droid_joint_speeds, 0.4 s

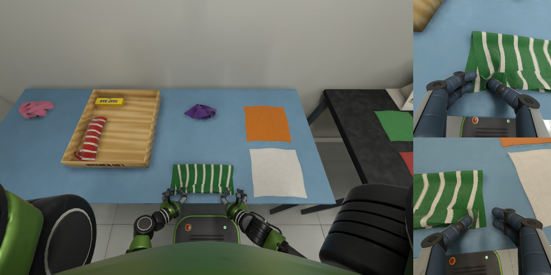R joints -48 -48 113 -14 -8 134, 276 -128 24, 74 -4 -67, -3 -100 4, 34, tips 0 -26 146, 12 25 146, -12 25 147. L joints 9 -48 112 72 -52 20, 282 147 23, 74 -4 -67, -2 -100 4, 20, tips 0 18 143, 12 -17 145, -12 -22 145. Torso joints 692. Base. Head 0 60. Camera 96 -1 881, 50 0 -87, 0 -100 0

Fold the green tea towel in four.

[0.01, 0.00, 0.00, 0.03, 0.00, -0.03, 0.73, 0.000, 0.000, 0.000, 0.000, 0.000, 0.000, 0.000, 0.000, 0.000, -0.01, 0.00, 0.00, 0.00, 0.01, 0.01, 0.82, 0.000, 0.003, 0.002, 0.000, -0.003, 0.003, 0.000, -0.002, 0.003, 0.000, 0.000, 0.000, 0.000, 0.00, 0.00]
